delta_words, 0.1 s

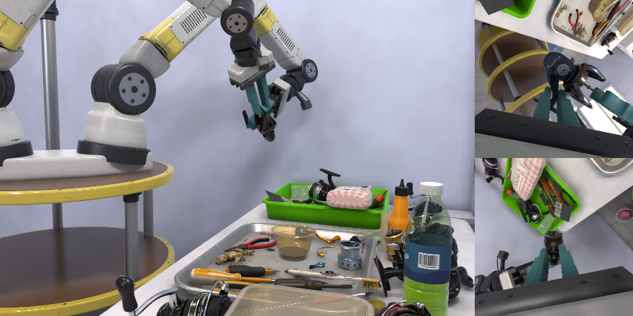R 62 -3 1135, 24 76 61, -74 55 -39, 21. L 45 43 1212, -59 58 -56, 9 -65 -76, 13. Camera 314, 0 12 99, 100 -1 0

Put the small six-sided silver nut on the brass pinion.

R up 3 near 2 tipnear 6 ccw 18 tipright 15 L right 0 tipaway 0 close 13
